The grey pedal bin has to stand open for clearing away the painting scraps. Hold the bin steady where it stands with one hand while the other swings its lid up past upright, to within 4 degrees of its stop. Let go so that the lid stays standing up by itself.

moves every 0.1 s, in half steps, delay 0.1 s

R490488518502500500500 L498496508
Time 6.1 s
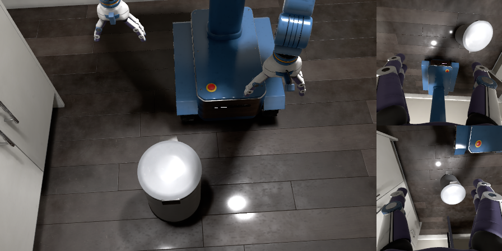C562 R443726456500600499600500505126t500425646i512574647m488574647e407619514 L559712393502600500400502493126t500575645i512426647m488426647e572602460

R490492520e533402392 L488498508
R495498517e527440422 L493508507500502502500e515560485
R492506519e521474445 L497516507e517568485
R488516520e521484445 L496522509e517576485
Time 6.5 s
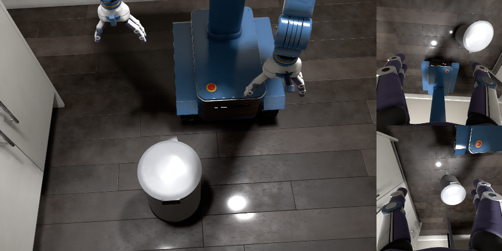C562 R444728456500600500600500505126t500425646i512574647m488574647e409614509 L558714393501600500400501494126t500575645i512426647m488426647e572603460

R488524520e521494445 L496530509e517586485
R490534518e524494438 L498542508e517594485
R493540517e531490425 L499550506e518600483
R491542517e531492425 L499550506e518602483
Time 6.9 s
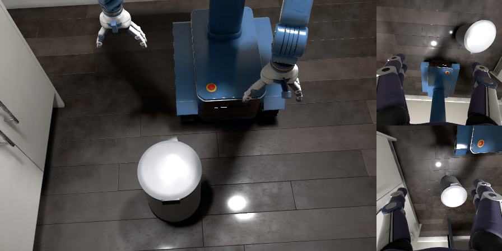C562 R443736456500600500600500505126t500425646i512574647m488574647e409620508 L558722393501600500400501494126t500575645i512426647m488426647e572610460

R491538517e529500434 L498546508e517598485
R493536517e525506444 L498540508e517594487
R493536517e526506442 L497540507e517594487
R493536517e525508444 L497542507e515594487
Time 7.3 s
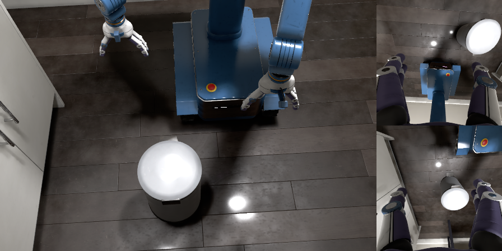C562 R443747456500600500600500505126t500425646i512574647m488574647e410628505 L558732393501600500400501494126t500575645i512426647m488426647e572621459

R493536515500500500500e525508446 L498544508e515594487
R493532515e522510451 L498540508e515590487
R493534515e525508446 L498540508e515590487
R491534515e525508444 L498540508e515592487
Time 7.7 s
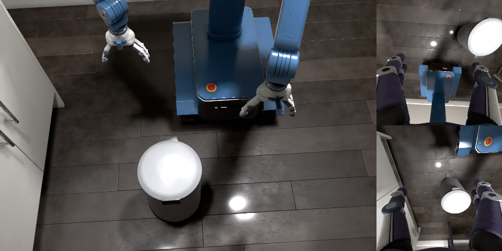C562 R443756456500600500600500505126t500425646i512574647m488574647e410637505 L558742393501600500400501494126t500575645i512426647m488426647e572631459

R491534515e524510448 L499540506e515590487
R493534515e524510450 L499540506e515592487
R493532515e522510451 L497538507e514588489
R493534515e524508448 L497540507e514590489
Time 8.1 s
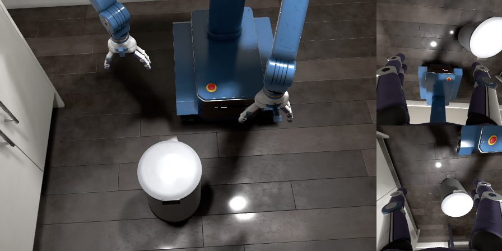C562 R443765456500600500600500505126t500425646i512574647m488574647e410646504 L558751393501600500400501494126t500575645i512426647m488426647e572640459

R493536513e524510448 L498540508e514590489
R493536513e522514451 L498540508e514590489
R493536513e521516453 L499542506e514590489
R493540515e524514450 L499546506e515594487
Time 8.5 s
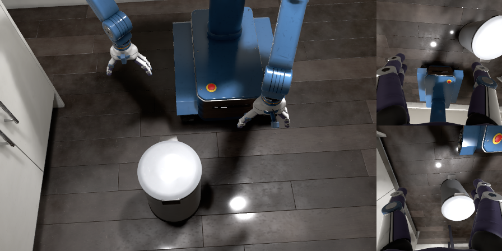C562 R443775456500600500600500505126t500425646i512574647m488574647e410655504 L558760393501600500400501494126t500575645i512426647m488426647e572649459

R493538515e522514451 L499544506e515592487
R493534513e521514455 L498540508e514588489
R493536513e521514453 L498542508e512588488
R493536513e519516457 L498540508e512588488
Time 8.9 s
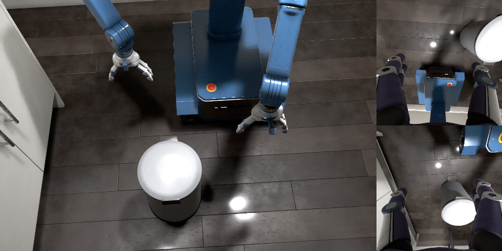C562 R443784456500600500600500505126t500425646i512574647m488574647e410665504 L558770393501600500400501494126t500575645i512426647m488426647e572659459

R493528513e511524474 L499534506e512582490
R495518513e510520480 L499524506e512572490
R493510515e514498468 L499514506
Re519476457 L499504506
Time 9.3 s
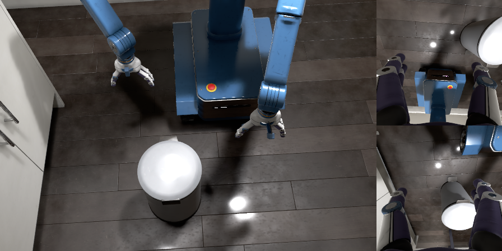C562 R444792456500600500600500505126t500425646i512574647m488574647e409676507 L558777393501600499400501494126t500575645i512426647m488426647e572668459

hold
hold
R493492515
hold
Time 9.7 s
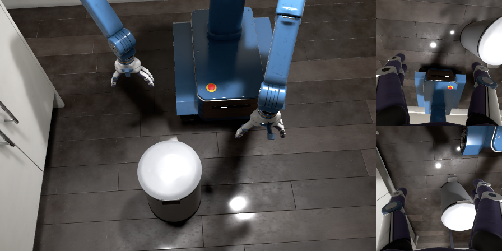C562 R443792456500600500600500505126t500425646i512574647m488574647e409677507 L558778393501600500400501494126t500575645i512426647m488426647e572669459

hold
R493494515 L499500506
R493502515e516480460 L499508506e512554488
R491512515e515494464 L499518506e512564488
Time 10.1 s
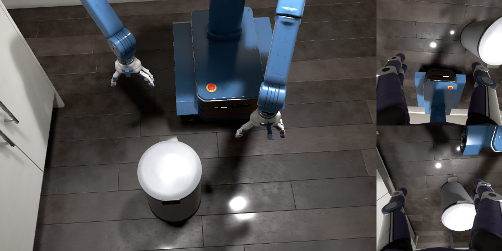C562 R443793456500600500600500505126t500425646i512574647m488574647e410677506 L558778393501600499400501494126t500575645i512426647m488426647e572669459

R493522513e515502462 L498528508e512572488
R493528513498500500500e519504457 L499534506e512580488
R493536513e523502445 L499544506e513586486
R493544513e530496428 L499550506e515592487
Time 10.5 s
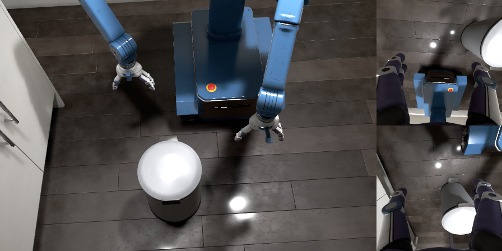C562 R444800456500600499600500505126t500425646i512574647m488574647e410683507 L558785393501600500400501494126t500575645i512426647m488426647e572675459

R493544513e529502432 L499550506e512592488
R494538511e525510446 L499544506e512586488
R494532511e518516461 L499536506e512580490
R494530511e518516461 L499534506e512580490
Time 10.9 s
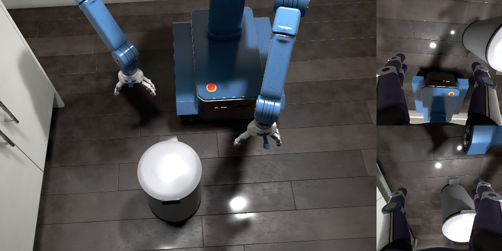C562 R443810456500600499600500505126t500425646i512574647m488574647e411689503 L558796393501600500400501494126t500575645i512426647m488426647e573686459

R496534511e521514453 L499538506e512582490
R494534511e521514455 L499540506e512582490
R494532511e518518461 L499538506e512580490
R494534511e521516457 L499538506e512580490
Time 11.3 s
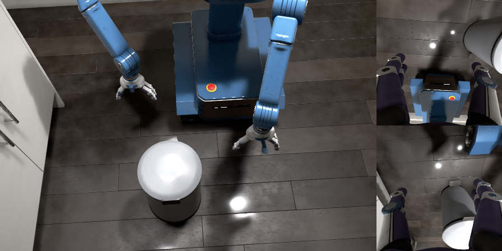C562 R443818456500600499600500505126t500425646i512574647m488574647e411698502 L558804393501600500400501494126t500575645i512426647m488426647e573694459

R496536511e521516455 L499538506e512582490
R496532509e518518461 L501538506e512580490
R496534509e518520461 L501538506e512580490
R494538511e521518457 L499540506e512582490
